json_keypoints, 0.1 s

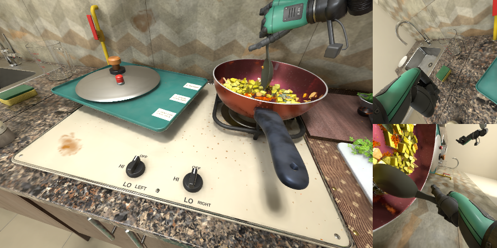R 781 -242 196, 88 4 -48, -4 100 1, 0, tips 63 97 78, 23 46 57, 5 45 53, -12 43 49, -29 45 65. L 617 517 196, -2 0 -100, -71 -70 2, 0, tips 21 -44 81, 18 -48 124, 6 -44 74, -10 -40 66, -22 -38 60. Base. Head 0 24. Camera 218 0 304, 76 0 -65, 0 -100 0
{"right": {"points": [675.9, -246.0, 253.3, 781.7, -251.7, 196.0, 781.0, -231.7, 196.2], "thumb": [63.2, 96.8, 78.4], "index": [22.8, 46.1, 56.5], "middle": [4.7, 44.5, 52.9], "ring": [-12.4, 42.7, 49.3], "little": [-28.8, 44.8, 64.8]}, "left": {"points": [619.8, 516.9, 315.8, 610.1, 509.9, 196.0, 624.3, 524.0, 195.7], "thumb": [21.4, -44.0, 80.6], "index": [17.7, -47.6, 124.5], "middle": [6.1, -43.8, 74.4], "ring": [-9.8, -40.0, 66.1], "little": [-21.8, -38.5, 59.8]}, "base": [0.0, 0.0, 0.000], "head": [0.001, 0.420]}

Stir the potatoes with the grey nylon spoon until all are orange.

{"right": {"points": [683.8, -207.8, 252.7, 789.9, -214.2, 196.0, 789.3, -194.2, 196.2], "thumb": [64.1, 95.4, 79.9], "index": [23.1, 47.6, 55.6], "middle": [4.7, 46.2, 52.9], "ring": [-12.6, 44.2, 47.5], "little": [-28.9, 45.0, 64.0]}, "left": {"points": [619.6, 517.1, 316.1, 609.8, 510.1, 196.3, 624.0, 524.1, 195.9], "thumb": [21.9, -44.6, 80.9], "index": [17.1, -47.2, 123.9], "middle": [6.1, -43.8, 74.3], "ring": [-9.8, -40.0, 66.0], "little": [-21.8, -38.5, 59.7]}, "base": [0.1, 0.1, 0.000]}
